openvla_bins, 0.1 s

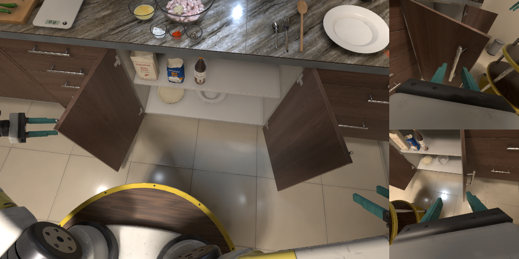R 519 194 665, -17 -19 97, 96 -26 11, 70. L -581 -11 930, 85 -4 52, 27 89 -37, 44. Camera 1586, 0 -39 -92

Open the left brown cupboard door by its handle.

128 128 128 128 128 128 163 118 125 114 125 120 128 122
